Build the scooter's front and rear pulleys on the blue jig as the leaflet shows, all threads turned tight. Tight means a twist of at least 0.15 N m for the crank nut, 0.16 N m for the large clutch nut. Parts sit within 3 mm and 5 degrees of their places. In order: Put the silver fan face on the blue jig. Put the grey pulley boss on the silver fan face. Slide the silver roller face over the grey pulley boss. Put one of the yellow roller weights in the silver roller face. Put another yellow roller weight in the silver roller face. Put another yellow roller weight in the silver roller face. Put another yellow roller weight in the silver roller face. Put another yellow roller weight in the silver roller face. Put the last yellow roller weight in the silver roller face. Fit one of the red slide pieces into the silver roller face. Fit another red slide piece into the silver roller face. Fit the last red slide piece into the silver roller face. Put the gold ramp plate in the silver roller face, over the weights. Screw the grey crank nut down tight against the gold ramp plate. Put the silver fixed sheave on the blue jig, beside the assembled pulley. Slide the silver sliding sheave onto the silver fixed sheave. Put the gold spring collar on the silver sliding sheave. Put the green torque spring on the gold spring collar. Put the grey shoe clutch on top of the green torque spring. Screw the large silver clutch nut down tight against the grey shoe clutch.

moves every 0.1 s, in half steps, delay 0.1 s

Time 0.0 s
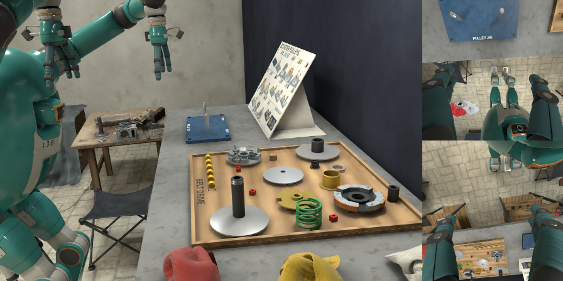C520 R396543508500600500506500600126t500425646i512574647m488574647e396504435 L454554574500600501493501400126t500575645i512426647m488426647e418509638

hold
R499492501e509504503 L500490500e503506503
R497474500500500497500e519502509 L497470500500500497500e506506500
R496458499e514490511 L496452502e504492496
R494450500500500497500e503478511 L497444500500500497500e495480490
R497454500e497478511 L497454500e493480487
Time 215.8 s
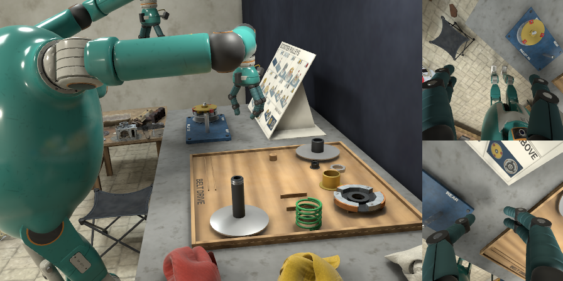C520 R522586543501600501576500435047t500462646i512526647m488526647e504528472 L443540617499600500565501424126t500575645i512426647m488426647e375507633

R557506408499488501500t500512500
R555508409500490500500t500503499i500495499m500495499
R557508408500490500500t500512496i500489497m500488497
R557508408500490500500t500503499i500498499m500498499
R555508409499490499500t500511497i500494498m500494498
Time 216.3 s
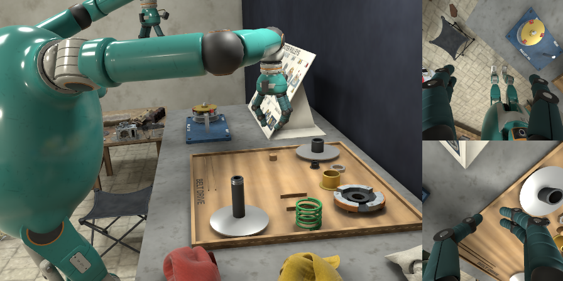C520 R538588517499600500582501443024t500477644i512518645m488518645e502527453 L443540617499600500565501424126t500575645i512426647m488426647e375507633

R555512409499490499500t500498502i500506502m500506502
R555516409500490500500
R554520411500490500500
R550524415499490499500
R536530438499492499500i500501500m500501500
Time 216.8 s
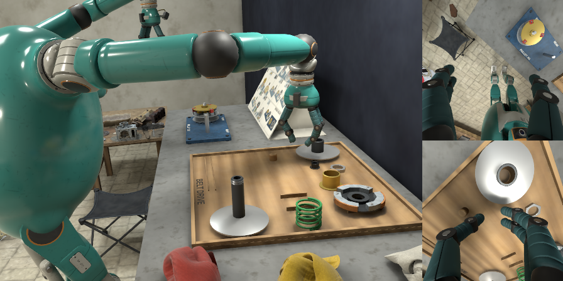C520 R553592492499600500587501451029t500477645i512522647m488522647e499526442 L443540617499600500565501424126t500575645i512426647m488426647e375507633

R523534464499494499500
R511530483
R504520496
R500510500
hold
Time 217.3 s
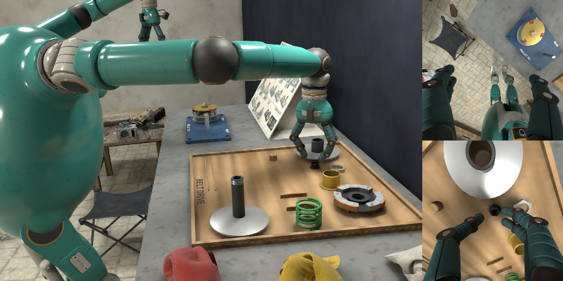C520 R558600485500600500589500454029t500476645i512523647m488523647e498529441 L443540617499600500565501424126t500575645i512426647m488426647e375507633

hold
hold
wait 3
R500494500501486501500e502492504
R500490500500474503500
R500488500500468500500
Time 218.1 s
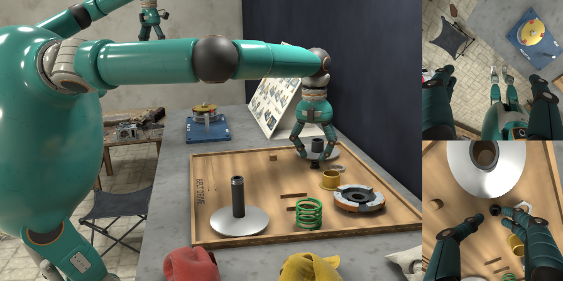C520 R558599485499600500592501461029t500476645i512523647m488523647e498528441 L443540617500600500565501424126t500575645i512426647m488426647e375507633

R500494500500466500500
R504496498500466500500
R503504500500468500500
R500512500500476500500
R500514500500488500500
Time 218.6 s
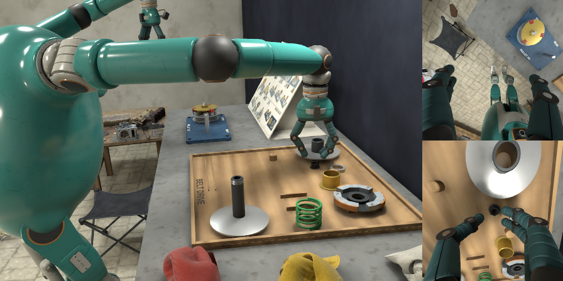C520 R558598485499600500600501490029t500476645i512523647m488523647e498528441 L443540617499600500565501424126t500575645i512426647m488426647e375507633

hold
R501504499
hold
R500500500
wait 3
R500512500
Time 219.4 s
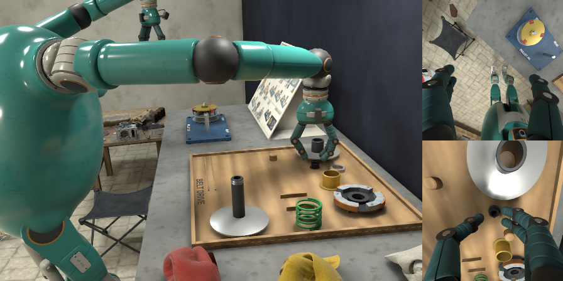C520 R558600485499600500600501493029t500476645i512523647m488523647e498529442 L443540617499600500565501424126t500575645i512426647m488426647e375507633

R500524500499500499500
R500526500
R500518500
R500508500
hold
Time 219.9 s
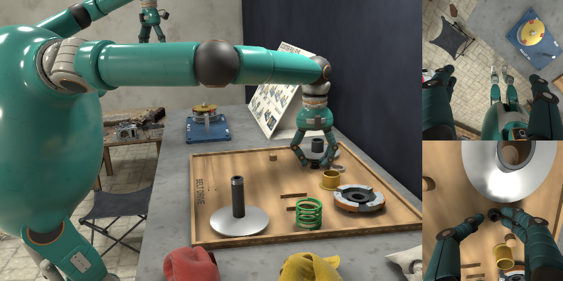C520 R558605485500600499600500493029t500476645i512523647m488523647e499531442 L443540617499600500565501424126t500575645i512426647m488426647e375507633

hold
Rt500505500i500494500m500494500
hold
Rt500505500
Rt500505500i500494500m500494500
Rt500505500i500494500m500494500
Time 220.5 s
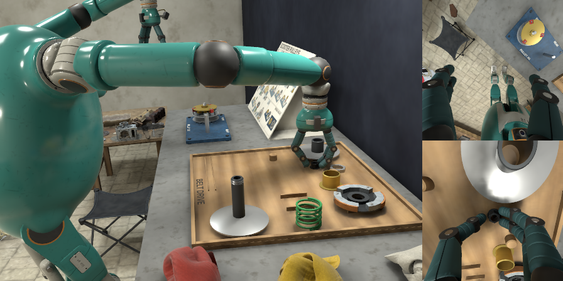C520 R558605485500600499600500493020t500481645i512518647m488518647e499531442 L443540617499600500565501424126t500575645i512426647m488426647e375507633

Rt500505500i500494500m500494500
Rt500499500i500494500m500497500
Rt500503499i500498499m500497499
Rt500506498i500496498m500496498
Rt500508497m500496498
Rt500508497i500495498m500495498
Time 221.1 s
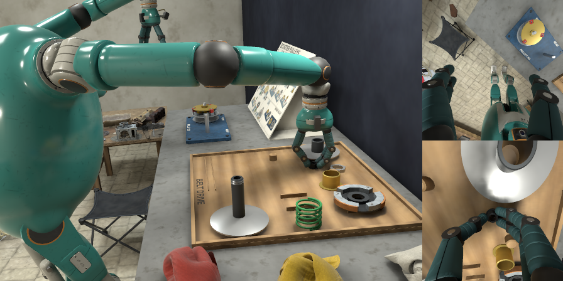C520 R558605485500600499600500493012t500484646i512513647m488513647e499531442 L443540617499600500565501424126t500575645i512426647m488426647e375507633

hold
Ri500494498
hold
hold
R500478500
R497458506500498500500
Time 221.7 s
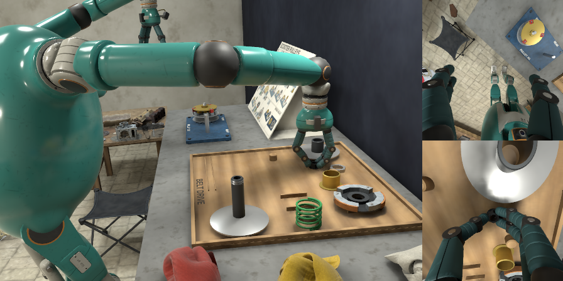C520 R558605485500600499600500493011t500485645i512513647m488513647e499531442 L443540617499600500565501424126t500575645i512426647m488426647e375507633

R485452524500492500500
R470462546500486500500
R458472570500482500500
R450484585501480501500
R445490591501480501500
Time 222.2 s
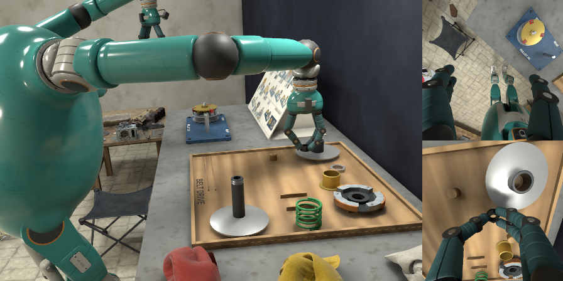C520 R552594494500600499600500503011t500485645i512513647m488513647e499527443 L443540617499600500565501424126t500575645i512426647m488426647e375507633

R445490591500480500500
R445488591500478500500
R446490589500478500500
R446490589501480501500e513502553
R444490588501478501500
